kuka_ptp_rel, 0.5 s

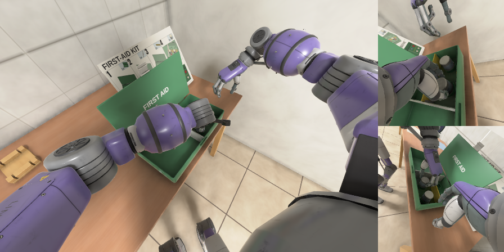R joints 80 60 -60 61 113 -80 -87, 501 -383 122, 0 0 -100, 18 98 0, 49, tips 15 15 125, 24 78 126, 7 78 126, -10 40 66. L joints 79 -9 -90 77 25 -70 63, 433 -229 49, 0 2 -100, -87 50 1, 33, tips 15 -21 124, 24 -69 125, 7 -70 125, -10 -43 55. Torso joints 468. Base. Head -25 55. Camera 134 -31 546, 52 -24 -82, -42 -91 0

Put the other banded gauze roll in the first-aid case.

R: PTP_REL {A1 0.00, A2 0.02, A3 0.00, A4 0.05, A5 0.00, A6 0.01, A7 0.02}
R: GRIP(48.6)
L: PTP_REL {A1 0.13, A2 -0.03, A3 0.12, A4 0.23, A5 0.09, A6 -0.29, A7 0.00}
L: GRIP(38.3)
L: SET_thumb({thumb_x -0.3, thumb_y 16.6, thumb_z 3.2})
L: SET_index({index_x 1.0, index_y -8.2, index_z 1.6})
L: SET_middle({middle_x 0.1, middle_y -9.0, middle_z 1.8})
